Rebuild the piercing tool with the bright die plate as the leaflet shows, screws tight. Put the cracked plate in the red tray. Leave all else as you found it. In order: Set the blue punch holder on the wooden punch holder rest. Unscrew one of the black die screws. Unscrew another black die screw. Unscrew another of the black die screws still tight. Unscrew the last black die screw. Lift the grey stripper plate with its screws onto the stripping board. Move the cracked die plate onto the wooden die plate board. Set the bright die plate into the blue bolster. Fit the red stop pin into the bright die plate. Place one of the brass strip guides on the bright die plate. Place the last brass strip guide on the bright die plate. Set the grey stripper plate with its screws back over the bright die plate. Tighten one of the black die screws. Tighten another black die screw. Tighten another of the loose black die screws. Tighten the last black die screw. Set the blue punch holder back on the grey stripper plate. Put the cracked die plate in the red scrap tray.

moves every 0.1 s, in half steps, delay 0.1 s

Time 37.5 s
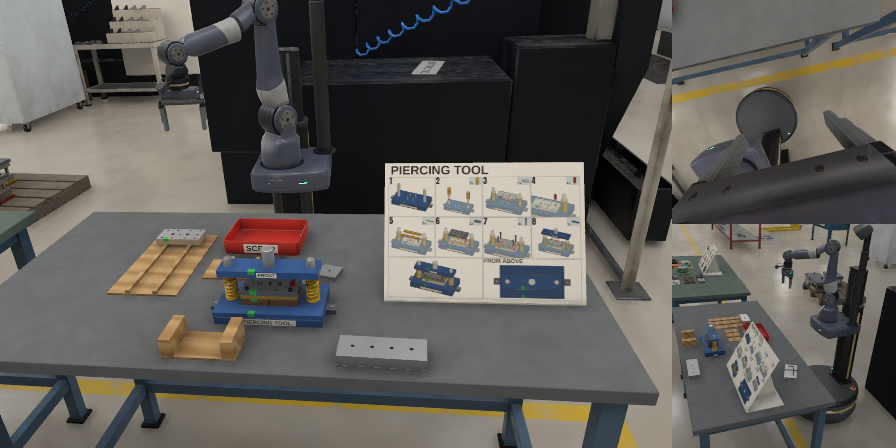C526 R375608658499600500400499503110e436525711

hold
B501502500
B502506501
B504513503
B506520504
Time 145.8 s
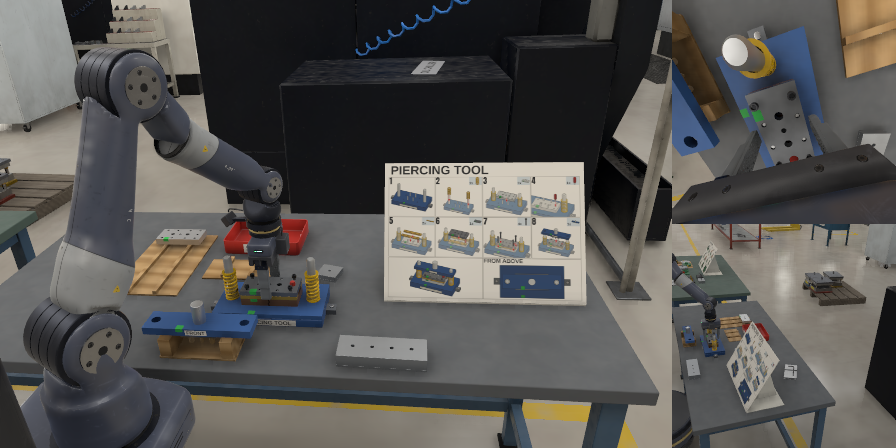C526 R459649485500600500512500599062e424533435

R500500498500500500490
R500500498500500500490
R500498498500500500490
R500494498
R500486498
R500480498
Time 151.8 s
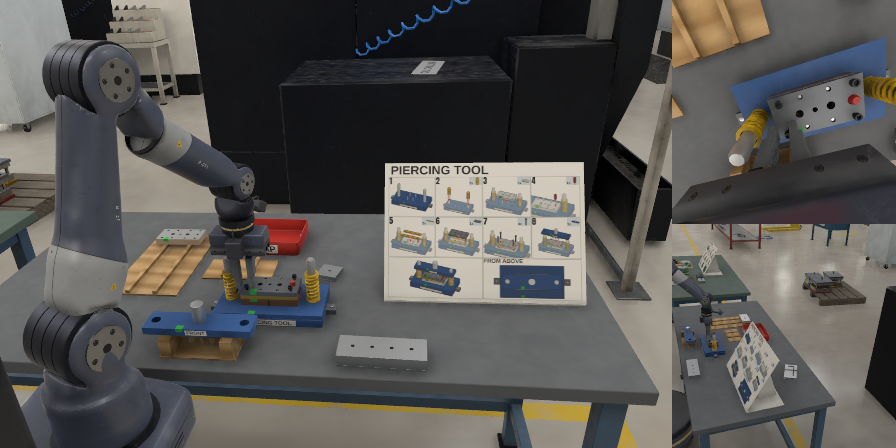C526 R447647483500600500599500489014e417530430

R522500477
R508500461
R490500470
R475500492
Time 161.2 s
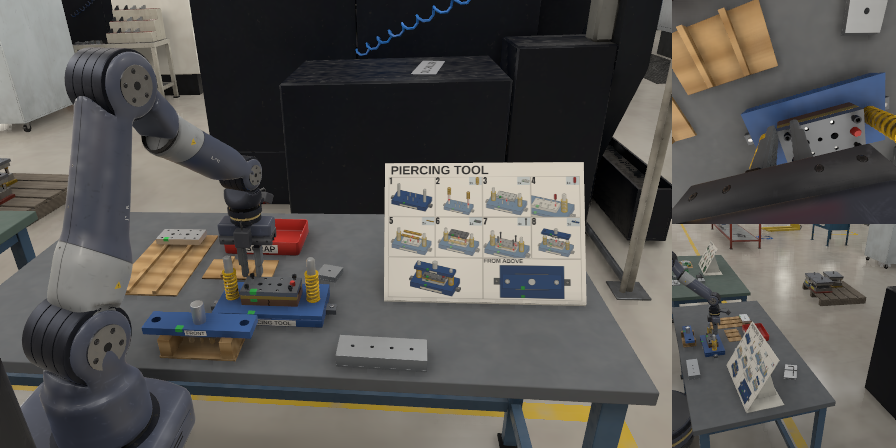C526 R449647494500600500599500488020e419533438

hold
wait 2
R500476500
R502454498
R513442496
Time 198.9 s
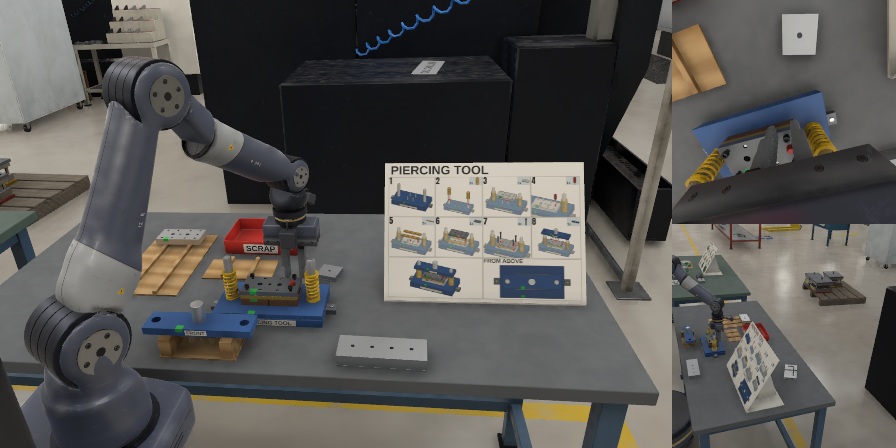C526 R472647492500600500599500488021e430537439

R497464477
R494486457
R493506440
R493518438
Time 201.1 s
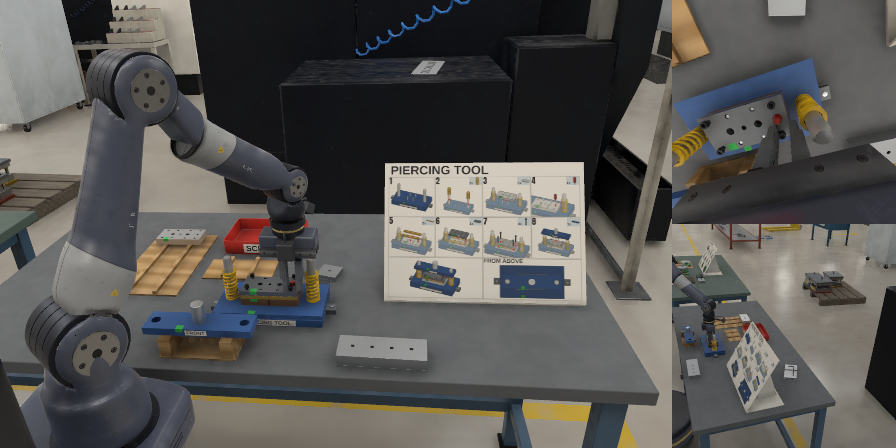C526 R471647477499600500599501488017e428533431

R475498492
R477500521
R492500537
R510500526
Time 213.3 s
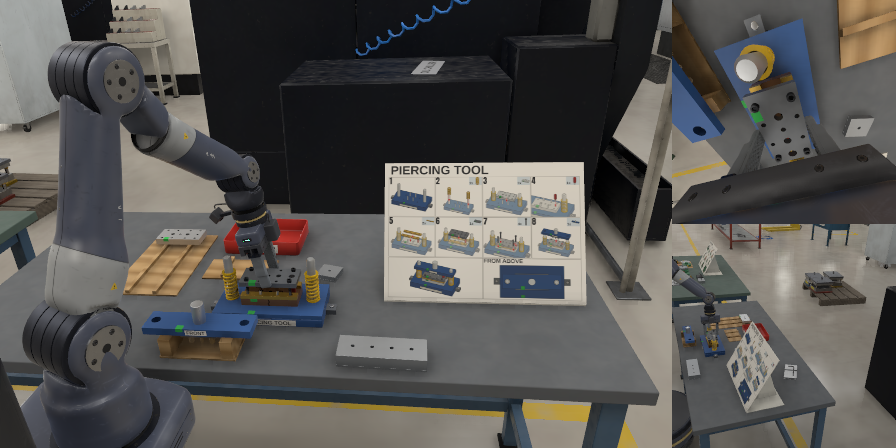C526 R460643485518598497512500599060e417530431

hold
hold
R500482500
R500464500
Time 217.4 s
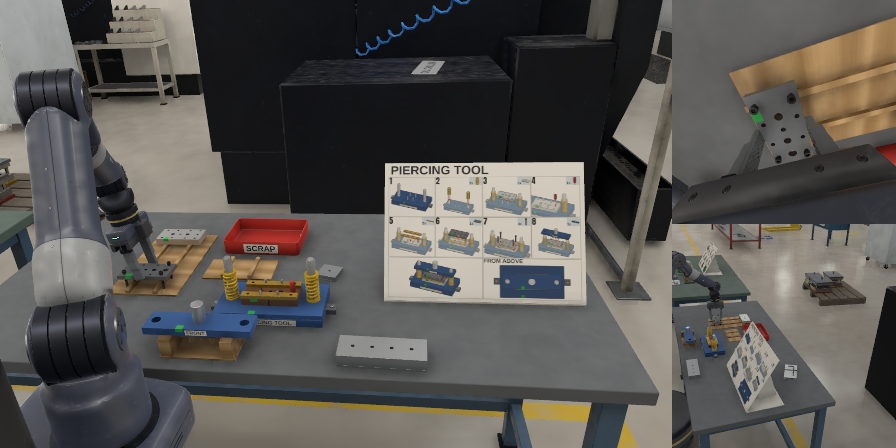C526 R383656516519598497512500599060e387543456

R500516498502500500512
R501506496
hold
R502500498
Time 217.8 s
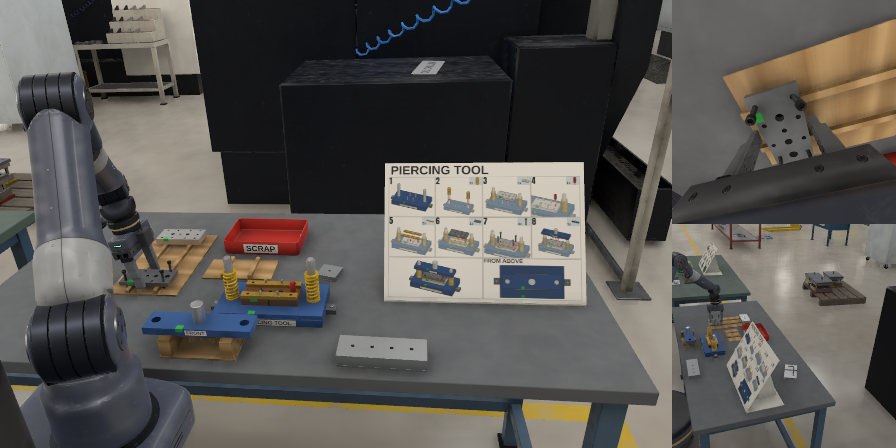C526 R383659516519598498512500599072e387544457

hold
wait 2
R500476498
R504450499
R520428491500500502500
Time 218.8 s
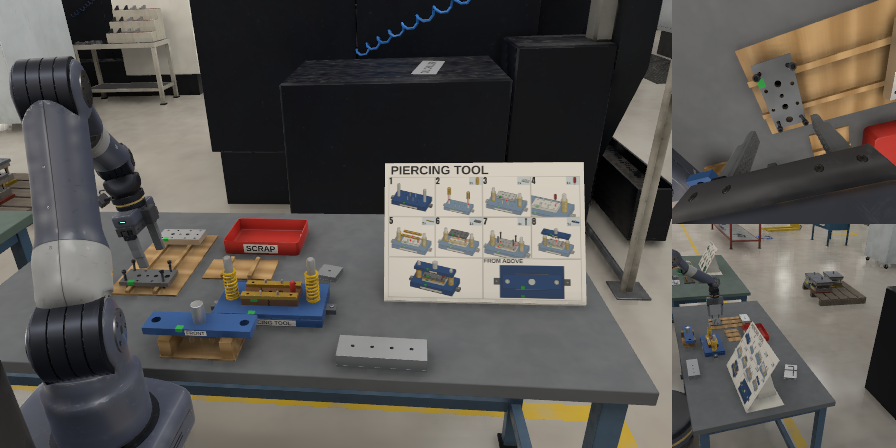C526 R393642511516599498512500599076e396534443

R597462462501500506500
R592466463499500506500
R594466463499500506500
R597464462501500506500
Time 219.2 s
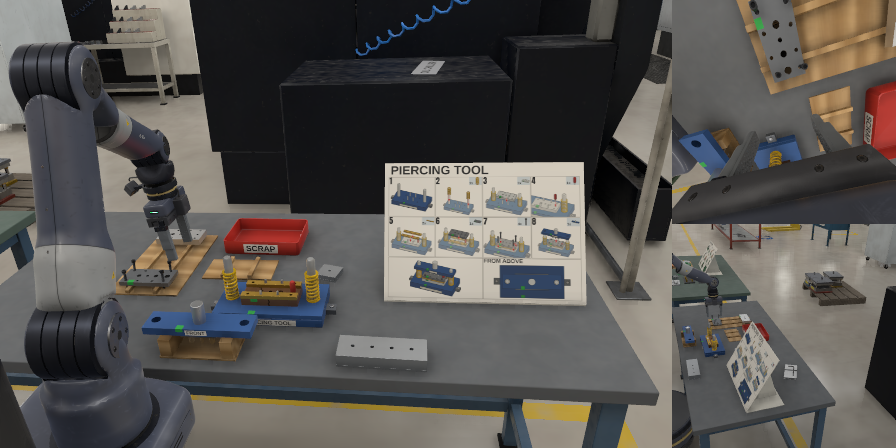C526 R413634503511599499512500599076e404530432

R595464461501500504500
R594464463501500504500
R594464463501500506500
R599468462501500506500
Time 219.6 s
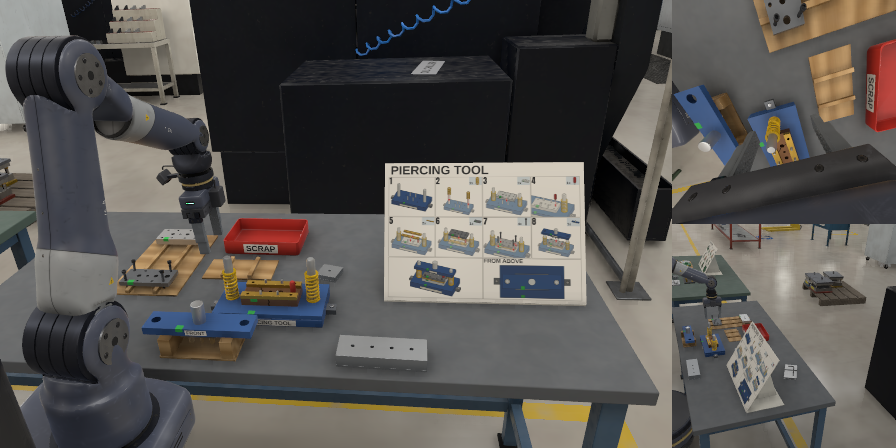C526 R434626495506600500511499599076e409527424

R597480462499500504500
R590508465499500504500
R579540469499500504500
R556572478500500502500
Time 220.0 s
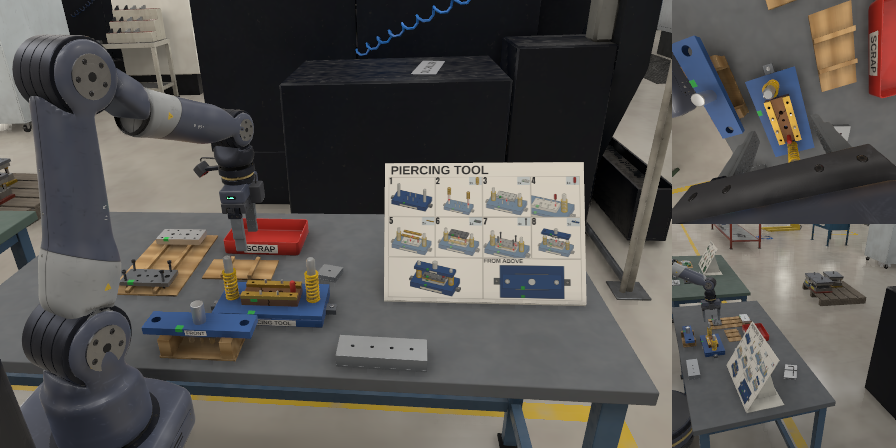C526 R454625487501600501511499599076e415528424

R530588488
R511580496500500500500
R502556500
R498530500
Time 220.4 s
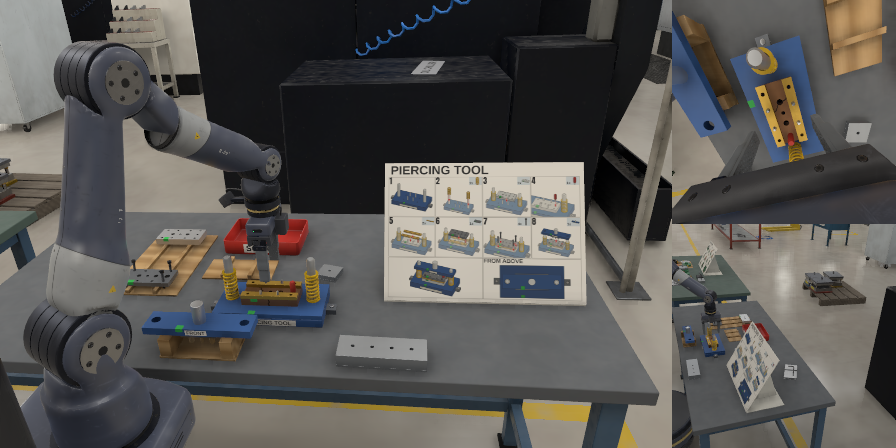C526 R460642485500600500511500599076e422532432

hold
hold
hold
hold
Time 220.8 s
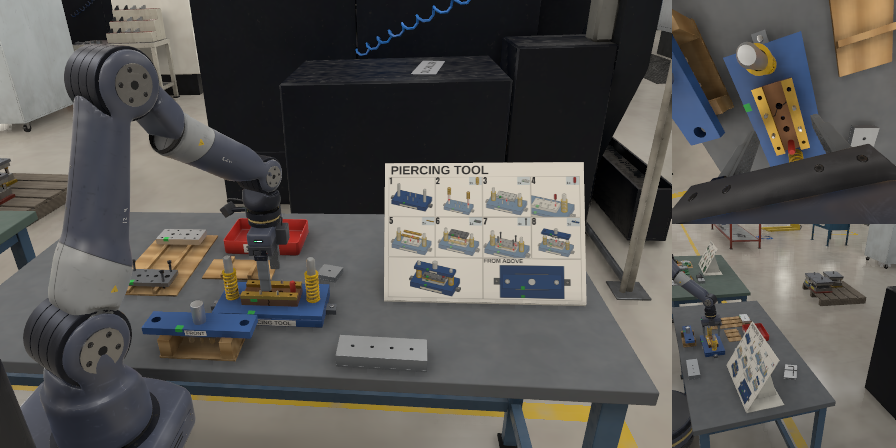C526 R460644485500600501511499599076e422532432

hold
R498500500
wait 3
R500516498500502500500
R500532498
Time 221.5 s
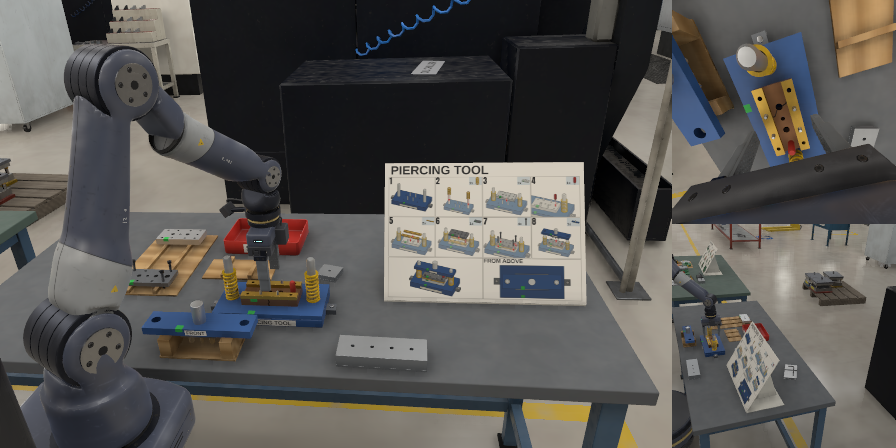C526 R460644485501600501511499599076e422532432

R500540498
R500540498
R500534498
R500524498
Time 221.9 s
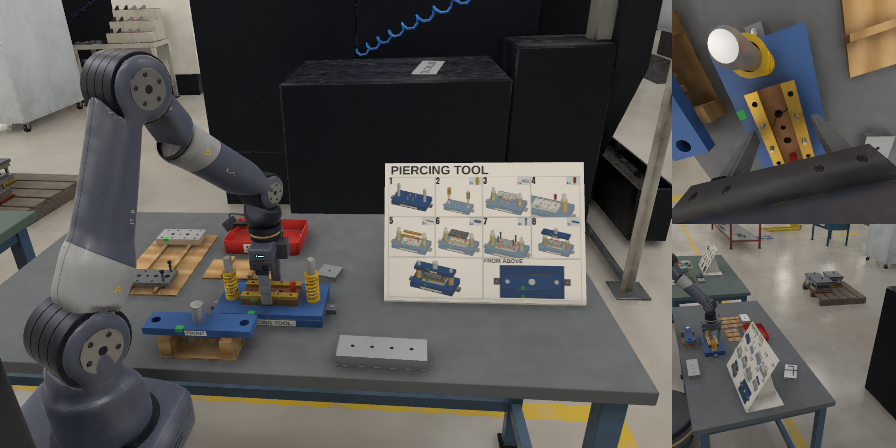C526 R460654485500600500512500599076e425535437

R500512498
hold
hold
R500498500500500502460
R500498500500500502460
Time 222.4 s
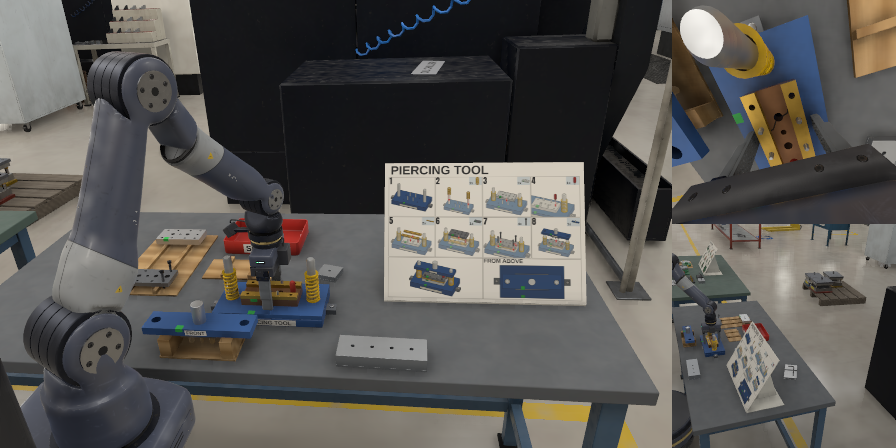C526 R460655485500600500512500599075e426535438

R500500500500500500460
R498500498500500500460
R498500500500500500490
R498500498500500500490
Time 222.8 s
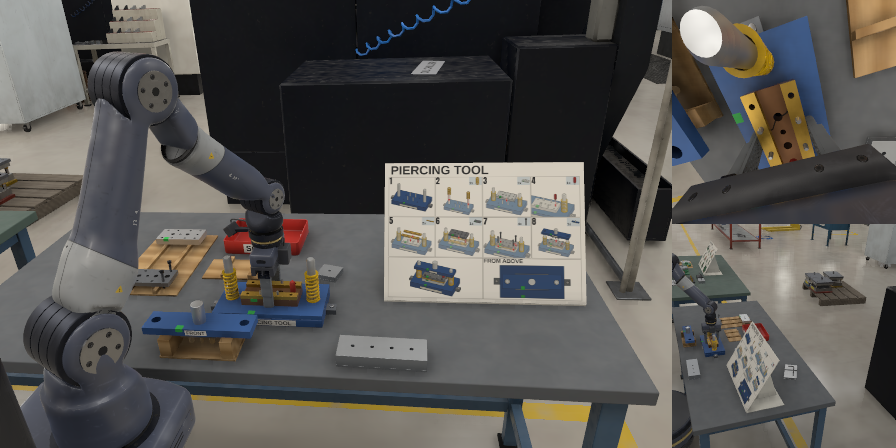C526 R460655485500600500512500599060e426535438

R500500498500500500490
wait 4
R500486500
R500472500
R500458500
R500454500
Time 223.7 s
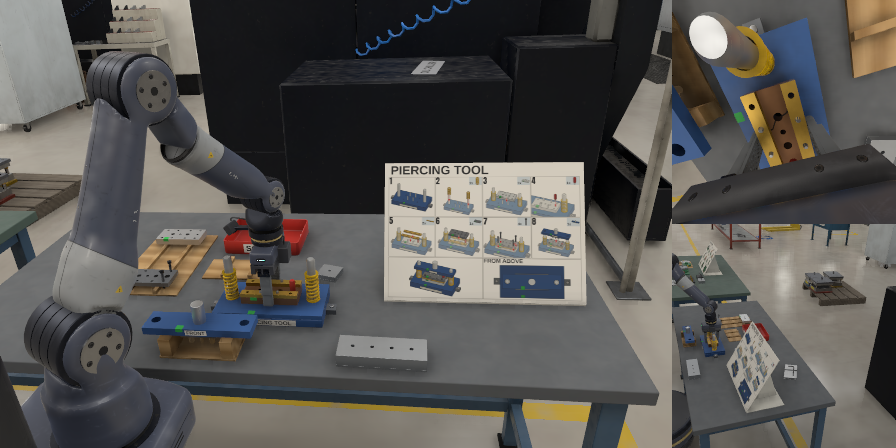C526 R460653485500600500512500599060e425534436

R500444500
R500436500
R500418500
R497404506
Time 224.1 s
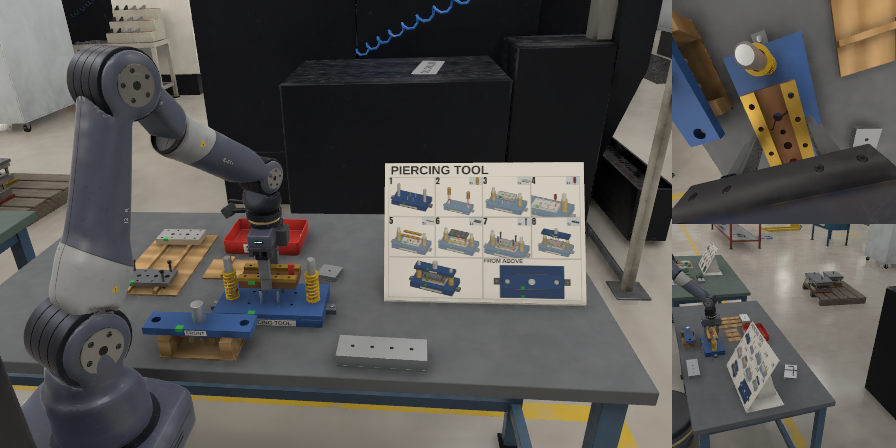C526 R460641485500600500512500599060e420531430

R486410524
R475436545
R462480567
R454516582
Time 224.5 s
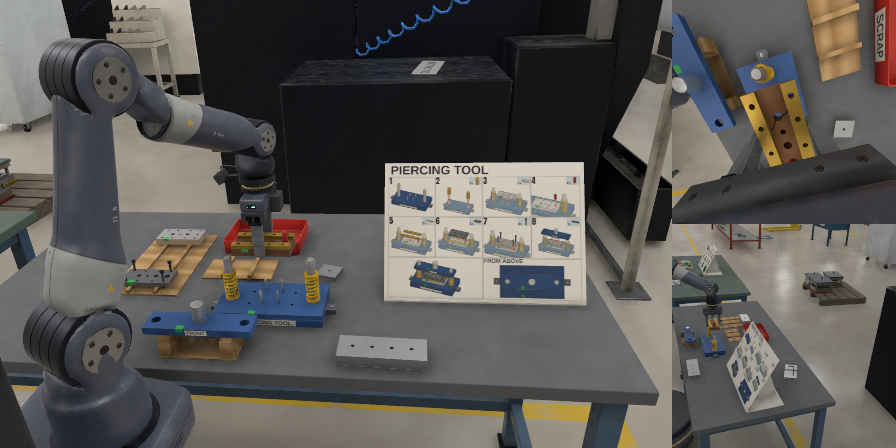C526 R456626492500600500512500599060e417530430

R448536589
R448540589
R448540589
R451542586
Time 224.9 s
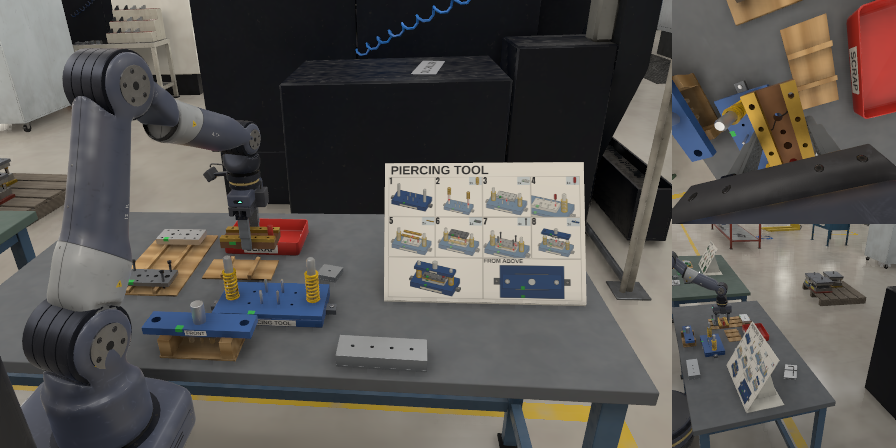C526 R445635511500600500512500599060e417537445

R454552576
R463562561
R478560537
R492546515
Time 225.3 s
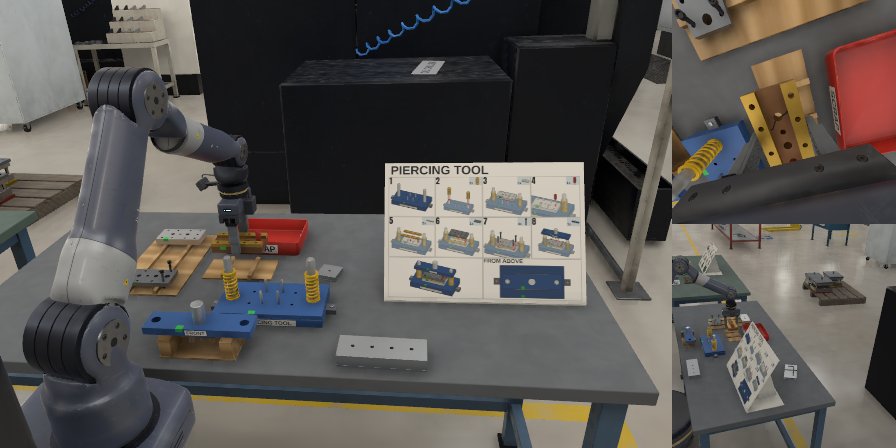C526 R436649527500600500512500599060e417546459

R500522502
hold
R500492498
hold
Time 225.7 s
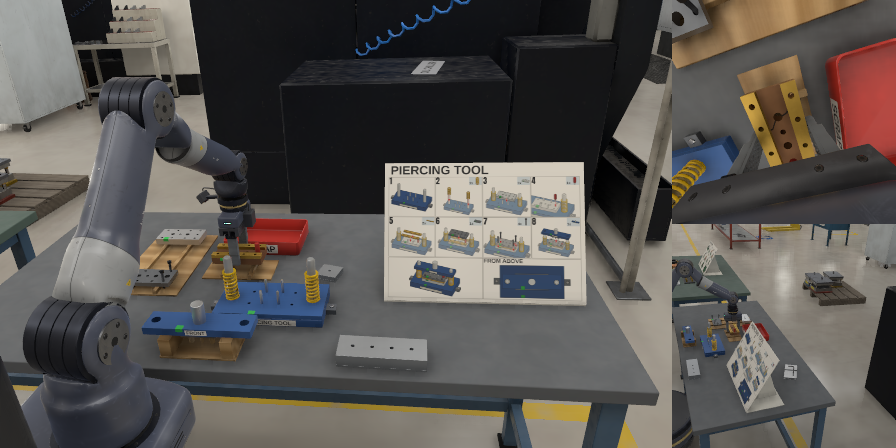C526 R436654528500600500512500599060e417547461

R500494498
R498508500500498502500
R498522500
R498522498
R500518498500500500512
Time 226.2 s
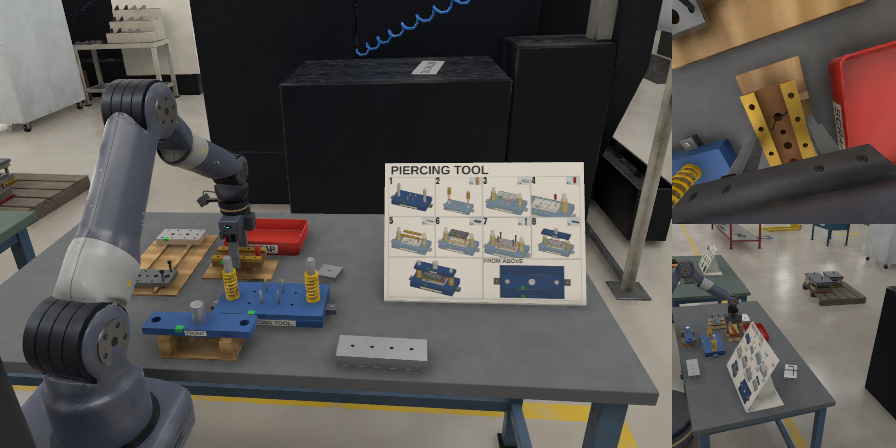C526 R435658528499600500511500599060e418549463

R500506498
R500504498500500500500
hold
hold
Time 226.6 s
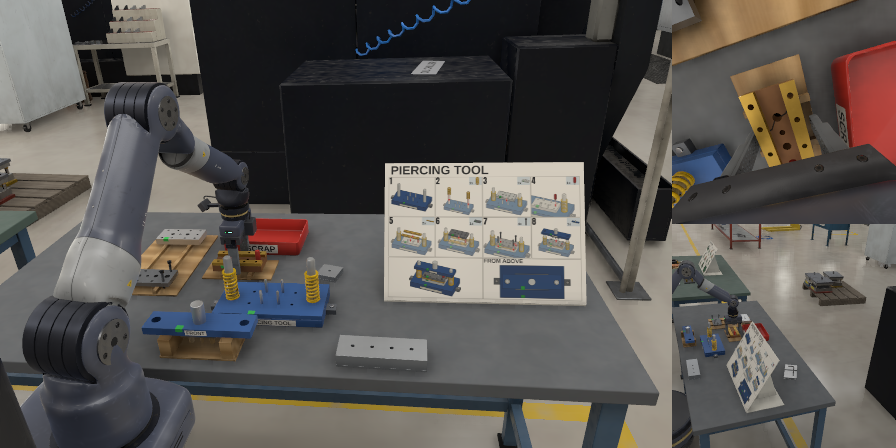C526 R435660529499600500511500599072e418550464

hold
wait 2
R501498496
hold
hold
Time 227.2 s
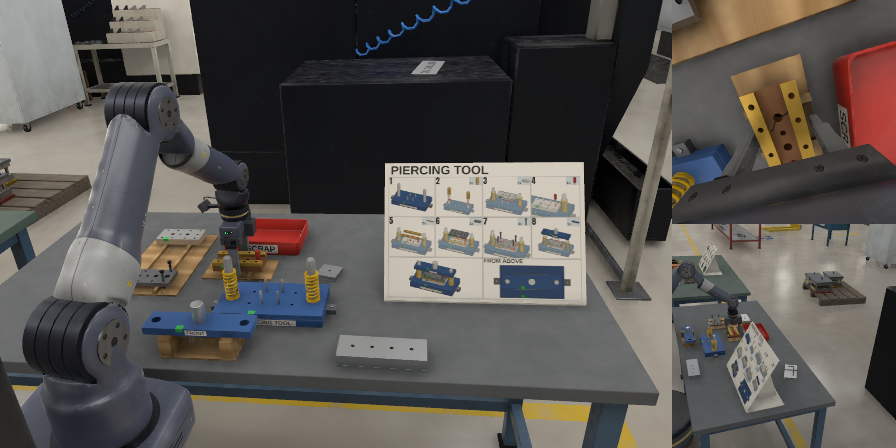C526 R435660528499600500511500599072e418550464

hold
R500476498
R500452498
R496430501
R489420508
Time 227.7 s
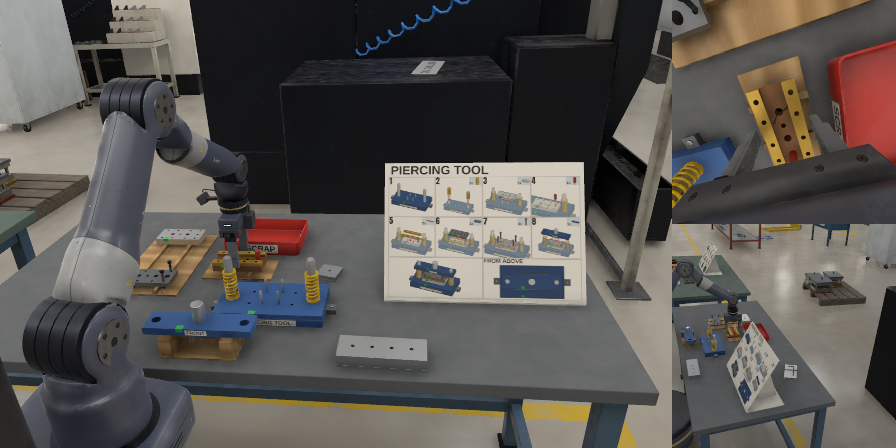C526 R435651528499600500511500599072e417546460

R466426527
R443442546500500500506
R424472560
R417498567
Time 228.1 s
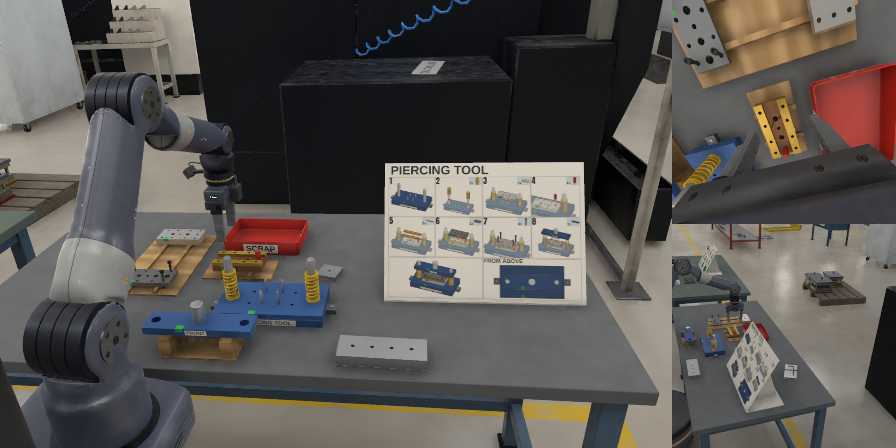C526 R424639537499600500511500599078e411546461

R415512568
R413514568500500500500
R415514566
R415514566
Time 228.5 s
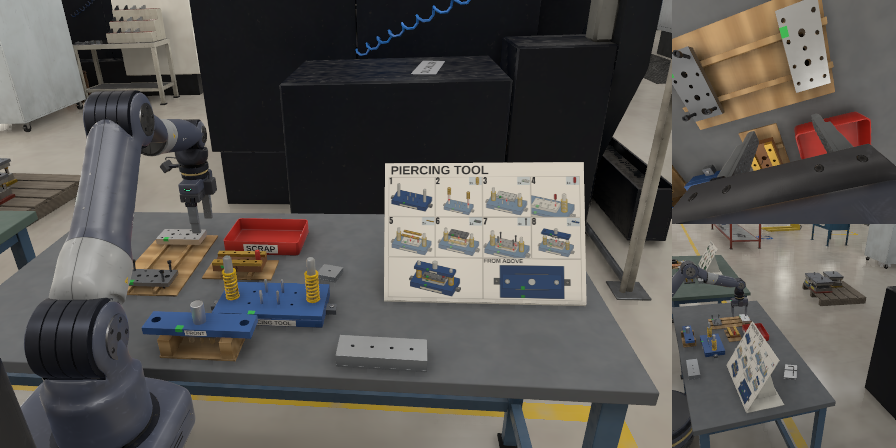C526 R405642553500600500511500599078e403557473

R418514565
R425518558
R450528539
R475534521
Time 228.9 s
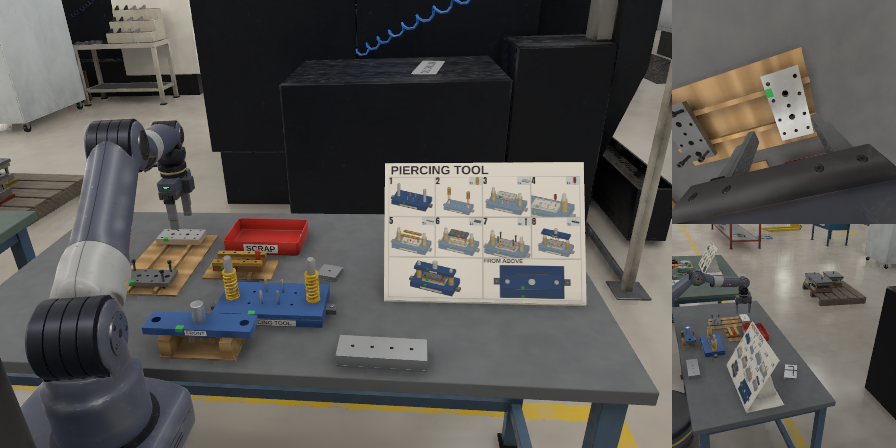C526 R390647565500600500511500599078e396572483

R493522507500502500500
hold
hold
hold
hold
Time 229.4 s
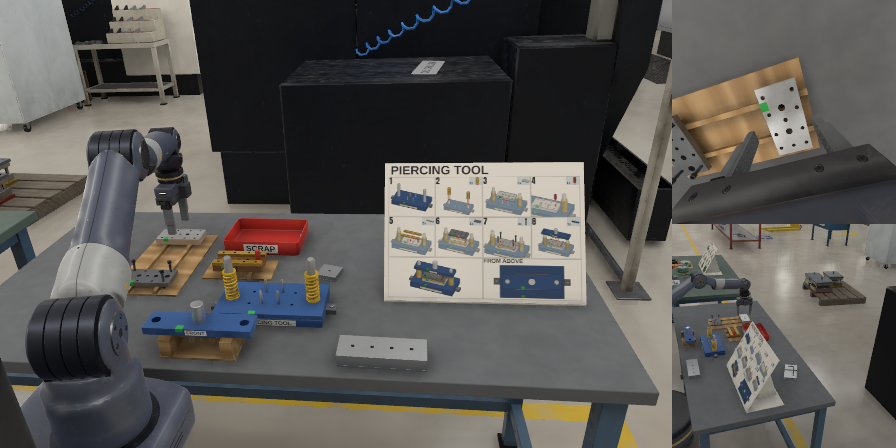C526 R389650566500600500512500599078e395574484

hold
R502498498
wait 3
R502520500502500500500
R502542502
R502546500
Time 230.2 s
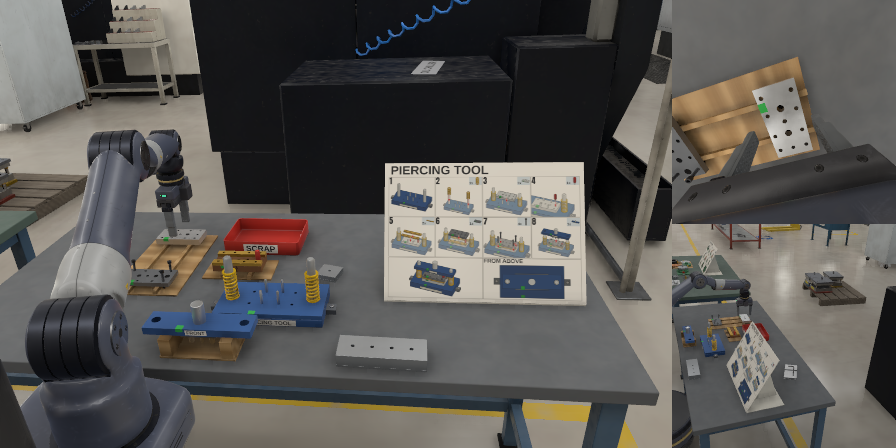C526 R389654567500600500512500599078e395576485

R502532500
R502518498
hold
hold
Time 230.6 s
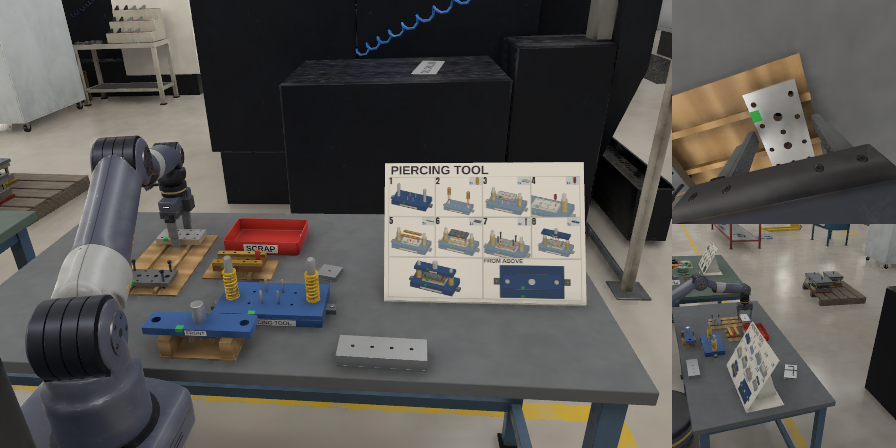C526 R389659567500600500512500599078e395578486

R500496498500498500460
R500498498500498500460
R500498498500500500460
R500498498500500500460
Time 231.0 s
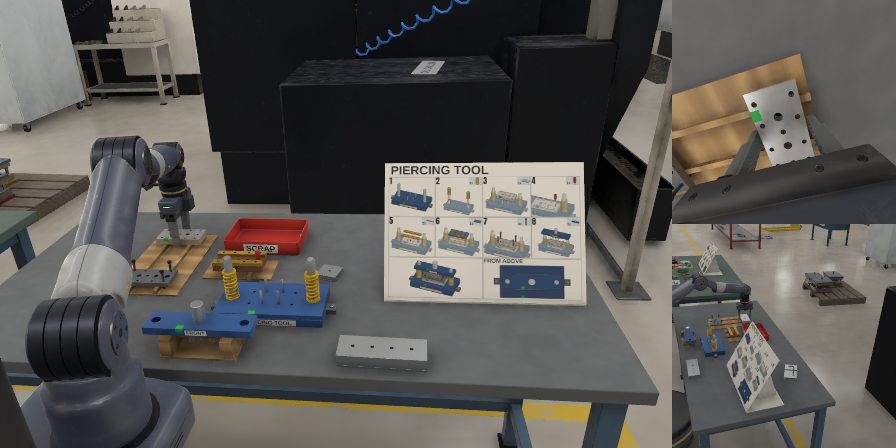C526 R389659567500600500511500599060e395578486

R500498498500500500490
R502498498500500500490
R502498498500500500490
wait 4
R503474496
R507450491
R524426475
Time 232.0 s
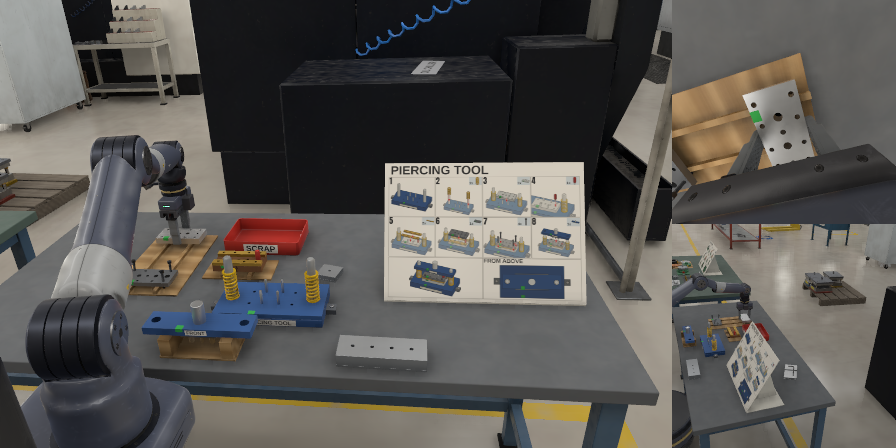C526 R390655567500600500511500599060e395576485

R542420452
R556432435
R563454426
R568466421500500500500
